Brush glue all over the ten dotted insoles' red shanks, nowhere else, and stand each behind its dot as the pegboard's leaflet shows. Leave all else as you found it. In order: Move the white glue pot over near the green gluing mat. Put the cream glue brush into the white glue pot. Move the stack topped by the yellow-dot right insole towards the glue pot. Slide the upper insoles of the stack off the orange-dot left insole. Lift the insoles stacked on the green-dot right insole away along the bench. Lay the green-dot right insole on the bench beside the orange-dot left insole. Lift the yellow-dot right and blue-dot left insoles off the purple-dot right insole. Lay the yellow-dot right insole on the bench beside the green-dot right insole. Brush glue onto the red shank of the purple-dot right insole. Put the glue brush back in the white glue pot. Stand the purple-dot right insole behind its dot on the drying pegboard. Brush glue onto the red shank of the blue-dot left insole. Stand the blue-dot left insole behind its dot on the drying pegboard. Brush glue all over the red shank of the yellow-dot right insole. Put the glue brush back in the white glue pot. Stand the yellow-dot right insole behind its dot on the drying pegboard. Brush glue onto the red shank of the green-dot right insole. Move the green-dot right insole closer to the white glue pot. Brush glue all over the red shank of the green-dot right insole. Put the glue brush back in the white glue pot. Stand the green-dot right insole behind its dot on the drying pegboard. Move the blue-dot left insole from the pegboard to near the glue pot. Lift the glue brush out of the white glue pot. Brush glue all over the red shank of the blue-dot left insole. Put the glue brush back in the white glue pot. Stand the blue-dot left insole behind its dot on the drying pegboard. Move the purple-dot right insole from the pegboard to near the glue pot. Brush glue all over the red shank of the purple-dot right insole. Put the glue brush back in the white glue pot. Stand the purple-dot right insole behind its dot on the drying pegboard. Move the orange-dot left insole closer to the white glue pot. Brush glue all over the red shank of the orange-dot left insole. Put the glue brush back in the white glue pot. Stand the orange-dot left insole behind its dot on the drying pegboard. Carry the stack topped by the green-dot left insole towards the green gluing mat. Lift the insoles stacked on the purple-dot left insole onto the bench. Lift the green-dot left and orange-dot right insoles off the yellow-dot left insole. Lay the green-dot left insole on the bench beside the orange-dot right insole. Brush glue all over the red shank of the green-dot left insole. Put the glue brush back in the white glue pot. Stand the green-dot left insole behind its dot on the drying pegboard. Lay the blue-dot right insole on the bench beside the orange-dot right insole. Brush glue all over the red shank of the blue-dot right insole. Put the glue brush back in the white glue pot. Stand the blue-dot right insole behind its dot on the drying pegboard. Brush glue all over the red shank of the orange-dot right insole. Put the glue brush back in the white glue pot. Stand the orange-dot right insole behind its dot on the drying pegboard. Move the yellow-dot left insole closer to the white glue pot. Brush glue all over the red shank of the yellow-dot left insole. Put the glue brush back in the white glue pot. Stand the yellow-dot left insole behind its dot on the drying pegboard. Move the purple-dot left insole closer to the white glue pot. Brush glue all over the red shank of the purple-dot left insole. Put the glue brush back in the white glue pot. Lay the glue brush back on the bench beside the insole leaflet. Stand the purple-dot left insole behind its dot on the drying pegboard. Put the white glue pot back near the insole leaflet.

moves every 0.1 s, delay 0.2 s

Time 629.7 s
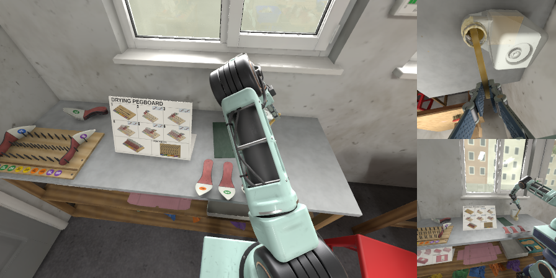C549 R587646411561579503495500600013e521554332 E506549

R509509501500499508500
R510509501500500508500
R508507500500500507500
R506506500500500506500
